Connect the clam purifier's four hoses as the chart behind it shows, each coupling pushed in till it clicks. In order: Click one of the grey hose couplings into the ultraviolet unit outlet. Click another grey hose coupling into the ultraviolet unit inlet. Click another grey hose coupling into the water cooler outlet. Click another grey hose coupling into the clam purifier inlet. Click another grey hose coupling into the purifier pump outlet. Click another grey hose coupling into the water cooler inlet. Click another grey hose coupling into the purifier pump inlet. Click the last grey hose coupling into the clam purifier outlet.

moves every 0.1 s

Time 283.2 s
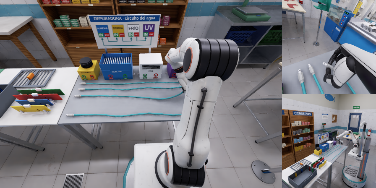C552 R581658384519596520567502426004t525548654i526582656m509564589r486560579l469559572e536542305 E498552

R489496506502479497500
R488498509503479498500
R487499511503480498500
R484500514503480498500
R484502517503479499500
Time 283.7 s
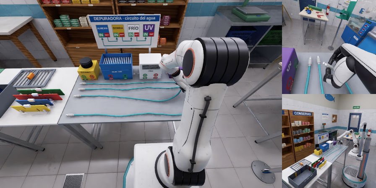C552 R575657389515594530589500455004t525548654i526582656m509564589r486560579l469559572e532538297 E498552

R485503518503479499500
R487504520502480500500
R490505523502481500500
R494505523502484500500
R498505521502487500500
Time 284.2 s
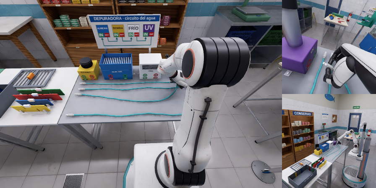C552 R567660401504593536600500491004t525548654i526582656m509564589r486560579l469559572e532538296 E498552

R500503518501491500500
R501502512501495500500
R500500506501497500500
hold
R501499499
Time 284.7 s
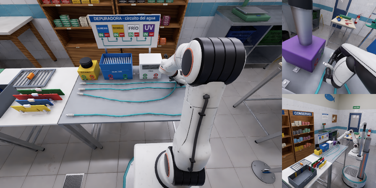C552 R566662409499593537600500503004t525548654i526582656m509564589r486560579l469559572e532539299 E498552

hold
hold
hold
hold
R501499499
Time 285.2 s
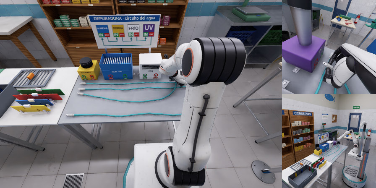C552 R566662408499593538600500503004t526548654i526582656m509564589r486560579l469559572e533539299 E498552

hold
hold
hold
hold
hold
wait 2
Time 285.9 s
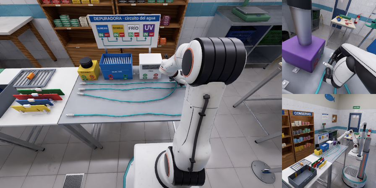C552 R566662408499593538600500503004t526548654i526582656m509564589r486560579l469559572e533539299 E498552

hold
hold
hold
hold
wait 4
R500499501498499500500
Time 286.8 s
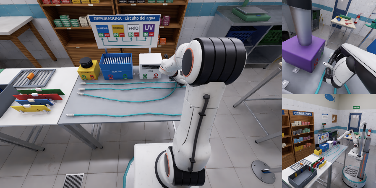C552 R566662408499593538600500503004t526548654i526582656m509564589r486560579l469559572e533539299 E498552

R500499503494498500500
R500499506490498499500
R499499508487497499500
R499500509486496499500
R499500510486496499500
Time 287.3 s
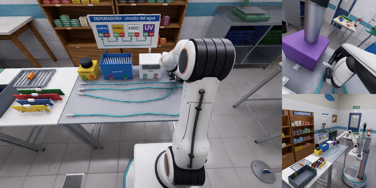C552 R566662411499598519600500508004t526548654i526582656m509564589r486560579l469559572e533543306 E498552

R499500509488497499500
R499499508492497499500
R499499506
R500499505
R500499504
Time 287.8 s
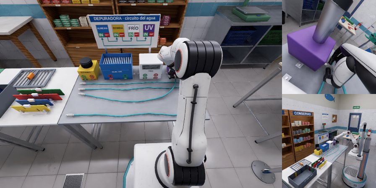C552 R566662415500600506599500511004t526548654i526582656m509564589r486560579l469559572e532547312 E498552

R500499503
hold
hold
hold
hold
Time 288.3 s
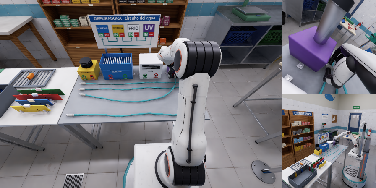C552 R566663416500600506599499511004t526548654i526582656m509564589r486560579l469559572e532548313 E498552

hold
Rt499510495i502491496r499501500
R500499500t500516492i503485492m500500501r500501501l501500501
R500499503499502500500t501524488i504478488
R499498505499503500500i505477487
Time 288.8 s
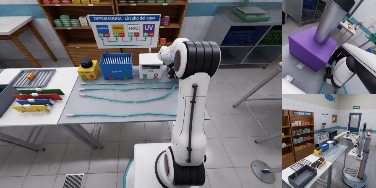C552 R566663416500600506599500511003t525549653i526582657m509564589r486561580l469560572e532549314 E498552

R499498506500503500500t502524488i504476486r499500499
R499497506501503500500t503522489m500500499
R499498507501504500500
R499498506501506500500
R498497508501506500500
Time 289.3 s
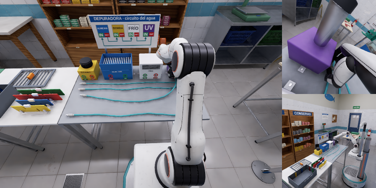C552 R565663418500600506600500502002t522551653i526583657m509564589r485561580l469559573e532551318 E498552

R498497510500506500500
R498497511499507500500
R498497511499506500500
R499497508499505500500
R499497509500504500500
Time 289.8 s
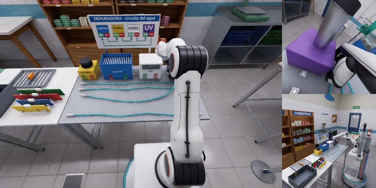C552 R565662421501600506599500488001t519552652i526583658m509564589r485561580l469559573e531556323 E498552

R498497510500504500500
R498497509500502500500
R498497509500500500500
hold
hold
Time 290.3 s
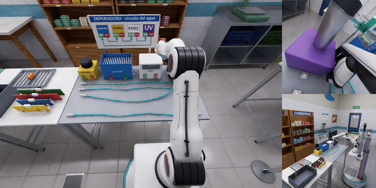C552 R565662421501600506598500482000t517552652i526583658m509564589r485561580l469559573e531558324 E498552

R499497506500495500500t510519492i504476486r500501499l500500499
R500497503500491500500t509514494i503480489m500500499
R500498500500490500500t508510496i502484491r500501498
R500498498499490500500t507506498i502488494
R501499496499490500500t506505499i502490495
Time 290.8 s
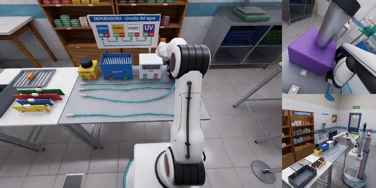C552 R565662420500600506600500495002t520550653i525583658m509564588r485561579l468560572e532554320 E498552

R501499495500491500500t505504499i502492496
R500499495t503504499i501493496r500500501
Rt501504499i501494497m500500501
Rt500503499i501495497
R500500498l501500501
Rt500502499i501496498
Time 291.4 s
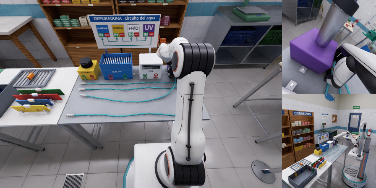C552 R565662419500600506600500503004t524548654i526583657m509564589r486561579l468560572e532551317 E498552

Rt500501500i500499500l501500500
Rt500499500i499500500l500500499
Ri500501500
Rt500498500i500502500
Rt500498500i500503500
Rt500494500i499507499m500499502r500499502l500499502
Rt500492500i499508499m500499508r500500505l500499504
